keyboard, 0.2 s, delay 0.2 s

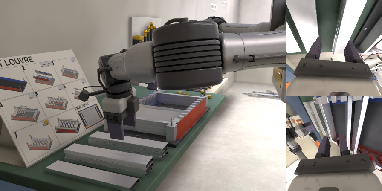R 33 218 1137, -28 71 -65, 28 71 65, 26. L -50 279 812, 9 97 21, 40 -23 89, 63. Base. Camera 365, 0 23 97, 100 -2 0

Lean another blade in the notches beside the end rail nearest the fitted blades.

L> a17 f7 s40 k4 j2
